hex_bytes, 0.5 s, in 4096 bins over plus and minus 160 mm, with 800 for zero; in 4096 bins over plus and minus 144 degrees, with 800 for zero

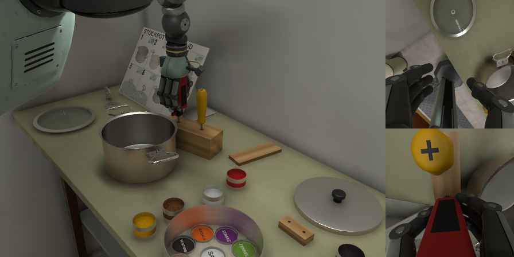R -44 449 1002, 0 100 -1, -57 -1 -82, 36, tips 0 -31 144, 23 19 146, 0 22 146, -23 20 146. L -432 295 973, -1 100 0, 100 1 8, 60, tips 0 40 145, 23 -38 147, 0 -38 147, -23 -38 147. Base. Camera 588, 0 47 88, 100 0 0

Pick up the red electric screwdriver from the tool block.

7FC7F879E800800800D5A8008008008008008008008008008008008007C385783F7FB8057F286A800800800800800800800800800800800800800800800
